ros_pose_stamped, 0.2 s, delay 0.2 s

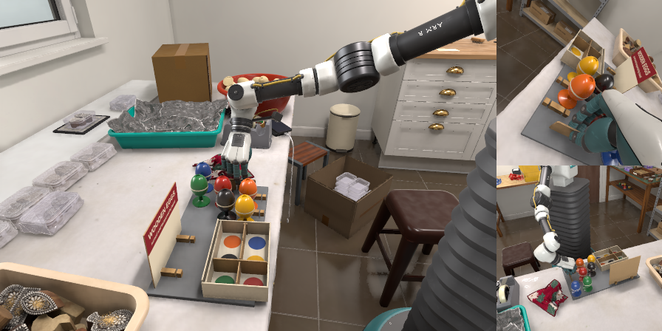R 354 -608 51, 0 0 -100, 73 68 0, 0, tips 15 38 125, 25 52 126, 6 54 126, -10 41 66, -21 39 60. Base. Camera 759 5 546, -49 -70 -52, -81 58 -2
pose: {position: {x: 0.3537, y: -0.6076, z: 0.0514}, orientation: {x: 0.398, y: 0.917, z: 0.001, w: 0.001}}
gripper: {position: 0.0000}
thumb: {thumb_x: 0.0150, thumb_y: 0.0380, thumb_z: 0.1253}
index: {index_x: 0.0246, index_y: 0.0520, index_z: 0.1257}
middle: {middle_x: 0.0063, middle_y: 0.0539, middle_z: 0.1264}
ring: {ring_x: -0.0099, ring_y: 0.0405, ring_z: 0.0657}
little: {little_x: -0.0211, little_y: 0.0392, little_z: 0.0596}
base: {forward: 0.0000, left: 0.0000, turn_left: 0.000}

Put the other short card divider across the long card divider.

pose: {position: {x: 0.3542, y: -0.6070, z: 0.0945}, orientation: {x: 0.398, y: 0.918, z: 0.001, w: 0.001}}
thumb: {thumb_x: 0.0170, thumb_y: 0.0578, thumb_z: 0.1172}
index: {index_x: 0.0214, index_y: 0.0436, index_z: 0.1216}
middle: {middle_x: 0.0054, middle_y: 0.0463, middle_z: 0.1214}
ring: {ring_x: -0.0099, ring_y: 0.0406, ring_z: 0.0627}
little: {little_x: -0.0201, little_y: 0.0393, little_z: 0.0562}
base: {forward: 0.0003, left: 0.0000, turn_left: 0.000}
